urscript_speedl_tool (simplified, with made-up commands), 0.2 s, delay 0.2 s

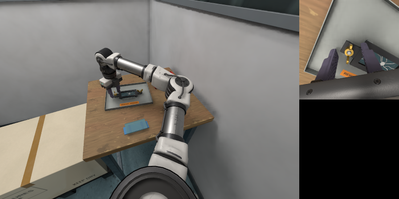R -205 454 506, 0 100 1, 58 0 82, 44. Base. Head 4 45. Camera 487, 0 71 71, 100 0 0

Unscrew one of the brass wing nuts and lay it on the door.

speedl(in_tool([0.000, -0.002, 0.000, -0.01, -0.01, 2.18]), a=5)
rq_move(153)
set_base([0.000, 0.000, 0.00])
set_head([0.00, 0.00])
